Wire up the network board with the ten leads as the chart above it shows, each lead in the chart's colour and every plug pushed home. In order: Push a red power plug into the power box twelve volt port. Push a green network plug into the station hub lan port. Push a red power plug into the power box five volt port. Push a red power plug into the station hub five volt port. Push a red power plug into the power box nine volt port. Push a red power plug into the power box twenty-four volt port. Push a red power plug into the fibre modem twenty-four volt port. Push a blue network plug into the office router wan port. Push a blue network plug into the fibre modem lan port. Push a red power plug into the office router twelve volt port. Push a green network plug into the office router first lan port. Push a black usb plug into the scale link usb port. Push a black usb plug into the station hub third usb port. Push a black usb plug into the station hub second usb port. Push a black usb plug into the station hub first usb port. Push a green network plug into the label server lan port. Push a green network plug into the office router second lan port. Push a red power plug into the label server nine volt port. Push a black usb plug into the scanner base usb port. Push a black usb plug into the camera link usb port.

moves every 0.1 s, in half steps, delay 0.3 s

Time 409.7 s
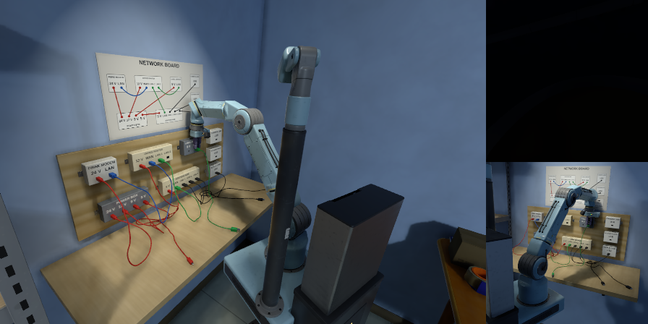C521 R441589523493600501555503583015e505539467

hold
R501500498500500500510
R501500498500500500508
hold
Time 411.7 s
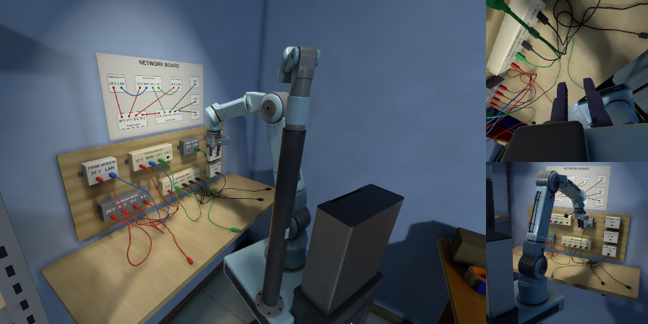C521 R467592499494598517597502522023e530520438

R544552449507564498500e509496472
R542556444508568496500
R542560444508570494500
R539562446506570494500
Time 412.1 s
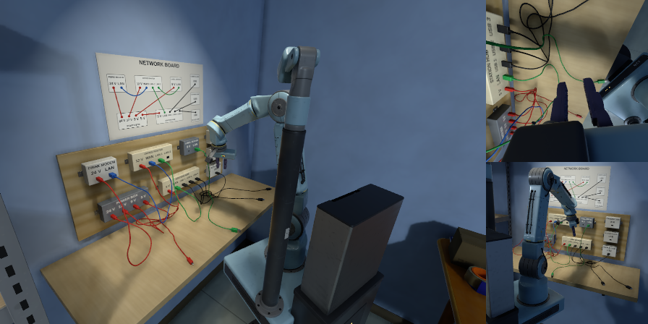C521 R477603487504597524597502475023e535519430

R539564446506568494500
R537564447505568491500
R534566448503568491500
R529570451503568492500
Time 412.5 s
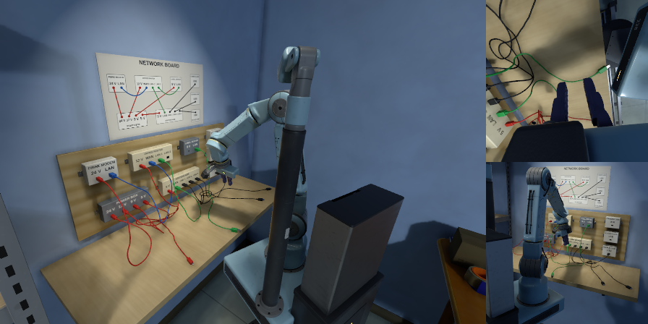C521 R486617475521595523571501430023e532519429

R526572454503566492500
R525572456501564492500
R521570463501560492500
R514564471500550494500
